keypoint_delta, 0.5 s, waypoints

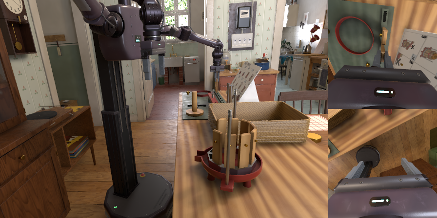R -39 110 771, 0 100 0, -41 0 -91, 110. L 420 318 1665, 0 100 0, 100 0 -8, 9. Base. Camera 447, -2 31 95, 100 6 0

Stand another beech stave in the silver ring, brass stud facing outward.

R500500500500500501500500501 L499481494491499502509499500 B500500500
